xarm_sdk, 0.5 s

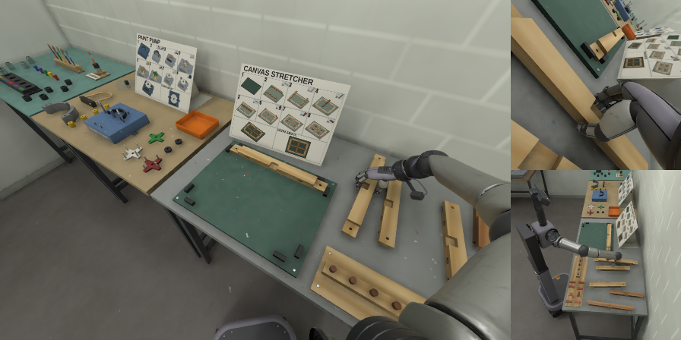R 473 -454 13, 0 0 -100, 65 76 -1, 34, tips 14 16 104, 18 63 105, 3 62 105, -11 62 102. Base. Head -8 49. Camera 128 -15 585, 65 -9 -76, -14 -99 0
arm.set_servo_cartesian([473.1, -454.4, 12.5, -179.7, -0.1, 139.8])
arm.set_gripper_position(354)
arm.move_thumb(14.1, 16.4, 104.3)
arm.move_index(17.8, 62.6, 105.2)
arm.move_middle(3.0, 62.5, 105.2)
arm.move_ring(-10.8, 62.2, 102.0)
base.move(0.0, 0.0, 0.0)
head.move(-8.2, 49.2)

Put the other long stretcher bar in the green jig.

arm.set_servo_cartesian([473.3, -454.4, 72.1, -179.7, -0.1, 139.7])
arm.set_gripper_position(196)
arm.move_thumb(15.2, 55.4, 88.3)
arm.move_index(17.1, 38.7, 97.4)
arm.move_middle(3.6, 49.2, 101.2)
arm.move_ring(-10.5, 56.9, 101.0)
base.move(-0.1, 0.0, 0.0)
